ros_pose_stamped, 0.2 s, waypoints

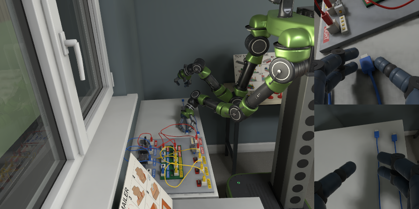R 519 -376 198, 13 -59 -80, -99 -4 -14, 30, tips 0 -24 145, 12 23 147, -12 23 146. L 514 -65 20, 10 86 -50, 89 -30 -34, 23, tips 0 20 145, 12 -19 146, -12 -20 146. Base. Camera 586 1323 877, 6 -90 -44, -100 -3 -8
right_pose: {position: {x: 0.5192, y: -0.3763, z: 0.1976}, orientation: {x: 0.670, y: -0.671, z: 0.270, w: 0.169}}
right_gripper: {position: 0.0300}
right_thumb: {thumb_x: 0.0000, thumb_y: -0.0240, thumb_z: 0.1454}
right_index: {index_x: 0.0115, index_y: 0.0233, index_z: 0.1468}
right_middle: {middle_x: -0.0115, middle_y: 0.0229, middle_z: 0.1465}
left_pose: {position: {x: 0.5142, y: -0.0652, z: 0.0199}, orientation: {x: -0.749, y: -0.434, z: -0.301, w: 0.399}}
left_gripper: {position: 0.0227}
left_thumb: {thumb_x: 0.0000, thumb_y: 0.0202, thumb_z: 0.1451}
left_index: {index_x: 0.0115, index_y: -0.0194, index_z: 0.1463}
left_middle: {middle_x: -0.0115, middle_y: -0.0197, middle_z: 0.1464}
base: {forward: 0.0000, left: 0.0000, turn_left: 0.000}

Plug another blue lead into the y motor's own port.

right_pose: {position: {x: 0.5192, y: -0.3762, z: 0.1976}, orientation: {x: 0.670, y: -0.671, z: 0.270, w: 0.170}}
right_gripper: {position: 0.0298}
right_thumb: {thumb_x: 0.0000, thumb_y: -0.0240, thumb_z: 0.1451}
right_index: {index_x: 0.0115, index_y: 0.0232, index_z: 0.1469}
right_middle: {middle_x: -0.0115, middle_y: 0.0229, middle_z: 0.1462}
left_pose: {position: {x: 0.5145, y: -0.0643, z: 0.0162}, orientation: {x: -0.750, y: -0.433, z: -0.305, w: 0.395}}
left_gripper: {position: 0.0252}
left_thumb: {thumb_x: 0.0000, thumb_y: 0.0217, thumb_z: 0.1455}
left_index: {index_x: 0.0115, index_y: -0.0206, index_z: 0.1466}
left_middle: {middle_x: -0.0115, middle_y: -0.0208, middle_z: 0.1466}
